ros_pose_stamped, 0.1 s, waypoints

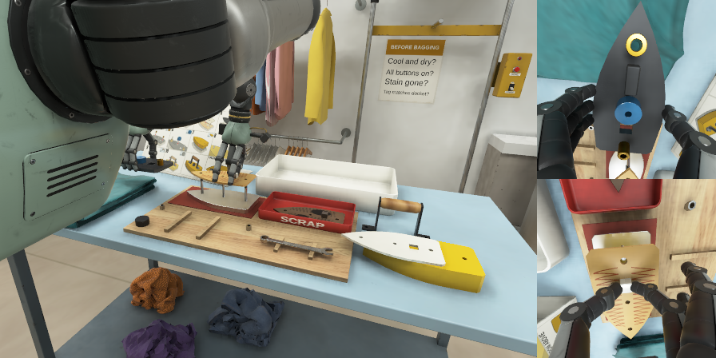R 620 -58 116, -6 7 -100, -100 1 6, 9, tips 0 -14 144, 23 78 145, 0 12 146, -23 78 145. L 606 253 115, -4 -2 -100, 100 -1 -4, 89, tips 0 56 145, 23 -46 146, 0 -50 146, -23 -52 147. Base. Camera -168 -405 417, 89 28 -35, 31 -95 3
right_pose: {position: {x: 0.6201, y: -0.0578, z: 0.1158}, orientation: {x: -0.701, y: 0.712, z: 0.048, w: 0.004}}
right_gripper: {position: 0.0088}
right_thumb: {thumb_x: 0.0000, thumb_y: -0.0143, thumb_z: 0.1437}
right_index: {index_x: 0.0230, index_y: 0.0776, index_z: 0.1449}
right_middle: {middle_x: 0.0000, middle_y: 0.0122, middle_z: 0.1461}
right_ring: {ring_x: -0.0230, ring_y: 0.0779, ring_z: 0.1453}
left_pose: {position: {x: 0.6057, y: 0.2526, z: 0.1152}, orientation: {x: -0.711, y: -0.703, z: 0.020, w: 0.006}}
left_gripper: {position: 0.0891}
left_thumb: {thumb_x: 0.0000, thumb_y: 0.0563, thumb_z: 0.1448}
left_index: {index_x: 0.0230, index_y: -0.0463, index_z: 0.1464}
left_middle: {middle_x: 0.0000, middle_y: -0.0505, middle_z: 0.1463}
left_ring: {ring_x: -0.0230, ring_y: -0.0518, ring_z: 0.1467}
base: {forward: 0.0000, left: 0.0000, turn_left: 0.000}

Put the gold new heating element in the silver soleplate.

right_pose: {position: {x: 0.6189, y: -0.0588, z: 0.1067}, orientation: {x: -0.701, y: 0.712, z: 0.043, w: 0.003}}
right_gripper: {position: 0.0000}
right_thumb: {thumb_x: 0.0000, thumb_y: 0.0130, thumb_z: 0.1278}
right_index: {index_x: 0.0230, index_y: 0.0772, index_z: 0.1451}
right_middle: {middle_x: 0.0000, middle_y: -0.0310, middle_z: 0.1152}
right_ring: {ring_x: -0.0230, ring_y: 0.0778, ring_z: 0.1454}
left_pose: {position: {x: 0.6054, y: 0.2517, z: 0.1189}, orientation: {x: -0.709, y: -0.705, z: 0.022, w: 0.012}}
left_gripper: {position: 0.0740}
left_thumb: {thumb_x: 0.0000, thumb_y: 0.0154, thumb_z: 0.1398}
left_index: {index_x: 0.0230, index_y: -0.0255, index_z: 0.1446}
left_middle: {middle_x: 0.0000, middle_y: -0.0295, middle_z: 0.1456}
left_ring: {ring_x: -0.0230, ring_y: -0.0326, ring_z: 0.1458}
base: {forward: 0.0000, left: -0.0007, turn_left: 0.000}
